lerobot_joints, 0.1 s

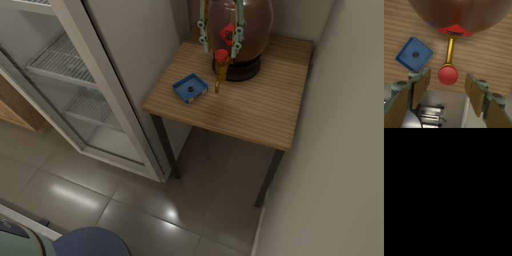R joints 27 45 91 0 45 -27, 791 -385 245, 0 0 -100, 0 -100 0, 70. Torso joints 165. Base. Camera 207 -575 720, 49 28 -83, 37 -92 -9
{"j1.pos": 26.9, "j2.pos": 44.6, "j3.pos": 90.6, "j4.pos": 0.0, "j5.pos": 44.7, "j6.pos": -26.9, "grip.pos": 40, "t1.pos": 165.4, "forward.pos": 0.0, "left.pos": 0.0, "turn_left.pos": 0.0}

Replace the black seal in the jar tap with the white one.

{"j1.pos": 27.3, "j2.pos": 41.7, "j3.pos": 91.2, "j4.pos": 0.0, "j5.pos": 47.0, "j6.pos": -27.3, "grip.pos": 40, "t1.pos": 165.4, "forward.pos": 0.0, "left.pos": -0.1, "turn_left.pos": 0.0}
